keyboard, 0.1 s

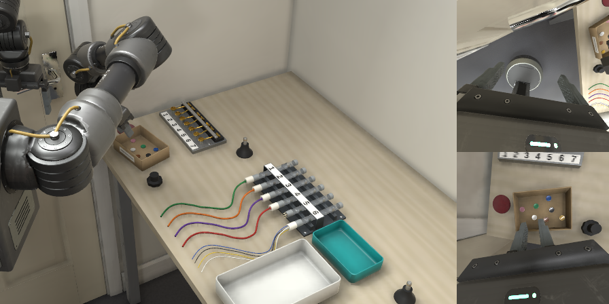R -262 1067 1422, 27 90 34, 78 0 -63, 23. L -499 937 1338, 0 100 0, 100 0 -7, 110. Camera 1156, 2 62 78, 100 -3 0

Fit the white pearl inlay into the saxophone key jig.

R> d2 f8 w2
